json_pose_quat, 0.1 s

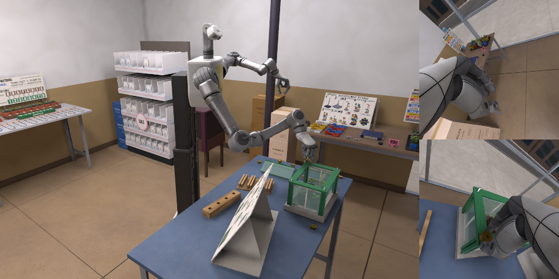R 654 -284 185, 0 0 -100, 60 -80 0, 9, tips 16 32 134, 17 67 135, 7 48 68, -11 47 60. L 523 457 385, 0 0 -100, -98 -19 0, 18, tips 16 -34 134, 26 -68 135, 7 -68 135, -11 -44 71. Base. Camera 441 -1721 851, -21 91 -37, 98 21 -2
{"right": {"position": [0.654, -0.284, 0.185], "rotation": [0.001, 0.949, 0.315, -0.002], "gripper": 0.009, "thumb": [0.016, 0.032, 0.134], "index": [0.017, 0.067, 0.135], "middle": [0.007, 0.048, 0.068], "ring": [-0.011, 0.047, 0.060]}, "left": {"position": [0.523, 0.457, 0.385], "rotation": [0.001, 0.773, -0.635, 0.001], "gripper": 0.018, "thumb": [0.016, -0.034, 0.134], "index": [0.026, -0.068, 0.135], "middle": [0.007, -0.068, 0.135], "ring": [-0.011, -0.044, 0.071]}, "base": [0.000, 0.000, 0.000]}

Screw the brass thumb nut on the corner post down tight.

{"right": {"position": [0.654, -0.284, 0.188], "rotation": [0.001, 0.948, 0.319, -0.003], "gripper": 0.010, "thumb": [0.016, 0.031, 0.134], "index": [0.017, 0.068, 0.135]}, "left": {"position": [0.522, 0.458, 0.385], "ring": [-0.011, -0.044, 0.072]}}
